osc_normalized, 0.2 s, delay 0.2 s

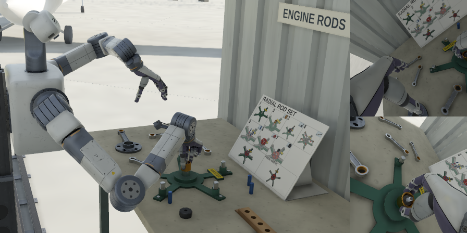R 550 -189 69, -1 1 -100, 67 74 0, 31, tips 15 23 124, 24 68 126, 7 69 125, -11 42 56, -22 42 51. L 484 24 269, 0 0 -100, -100 0 0, 96, tips 15 12 123, 21 -106 124, 4 -106 125, -13 -107 122, -28 -104 102. Base. Camera -127 -1655 796, 37 87 -32, 92 -38 3

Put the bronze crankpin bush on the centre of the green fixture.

[0.000, 0.000, -0.010, 0.000, 0.000, 0.000, 0.66, 0.000, 0.000, 0.000, 0.000, 0.000, 0.000, 0.000, 0.000, 0.000, 0.000, 0.000, 0.000, 0.000, 0.000, 0.000, 0.000, 0.000, 0.000, 0.000, 0.000, 0.000, -1.00, 0.000, 0.000, 0.000, 0.000, 0.000, 0.000, 0.000, 0.000, 0.000, 0.000, 0.000, 0.000, 0.000, 0.000, 0.000, 0.000, 0.000, 0.000]
